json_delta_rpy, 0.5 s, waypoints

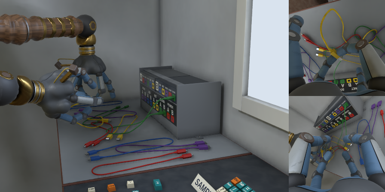R 551 -140 993, 77 57 -28, -27 -11 -96, 55, tips 0 -37 179, 37 0 179, 0 37 179, -37 0 179. L 580 88 924, 1 0 -100, -55 83 -1, 6, tips 0 12 161, 118 0 176, 0 -13 161, -117 0 176. Base. Camera 460 -1056 1209, 27 93 -23, 96 -29 -3

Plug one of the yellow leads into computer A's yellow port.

{"right": {"position": {"x": -61.9, "y": 113.7, "z": -12.3}, "rotation": {"roll": 30.1, "pitch": 18.8, "yaw": 14.1}, "thumb": {"thumb_x": 0.0, "thumb_y": -0.1, "thumb_z": 0.0}, "index": {"index_x": 0.1, "index_y": 0.0, "index_z": 0.0}, "middle": {"middle_x": 0.0, "middle_y": 0.1, "middle_z": 0.0}, "ring": {"ring_x": -0.1, "ring_y": 0.0, "ring_z": 0.0}}, "left": {"position": {"x": 45.8, "y": 49.6, "z": 53.4}, "rotation": {"roll": 0.1, "pitch": 0.7, "yaw": 22.5}, "grip": 0.00, "thumb": {"thumb_x": 0.0, "thumb_y": -13.3, "thumb_z": -10.6}, "index": {"index_x": -1.9, "index_y": 0.0, "index_z": 0.7}, "middle": {"middle_x": 0.0, "middle_y": 21.6, "middle_z": -17.6}, "ring": {"ring_x": 1.3, "ring_y": 0.0, "ring_z": 0.6}}}
